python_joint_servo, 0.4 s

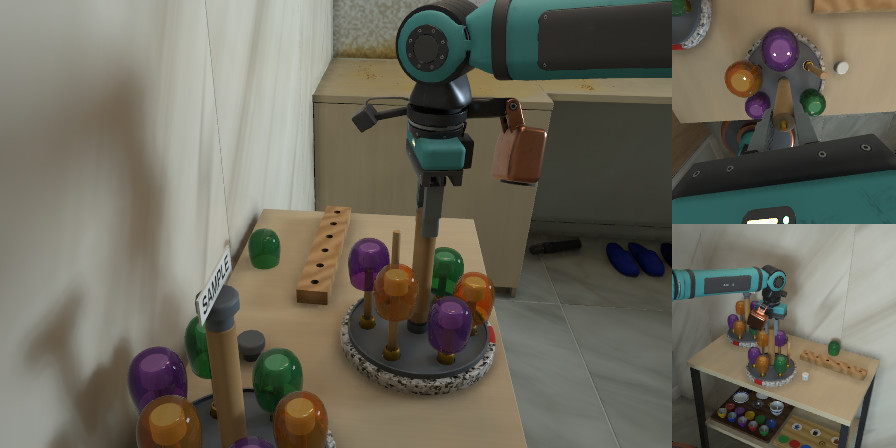R joints 30 -5 103 0 82 144, 531 -270 978, 0 0 -100, 10 -99 0, 27. Camera 620 371 1316, 4 -88 -47, -100 -4 0
arm.servo_j([0.521, -0.091, 1.805, -0.002, 1.425, 2.517])
arm.gripper.move(0.027)

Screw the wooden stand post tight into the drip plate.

arm.servo_j([0.519, -0.090, 1.806, -0.002, 1.425, 2.909])
arm.gripper.move(0.021)
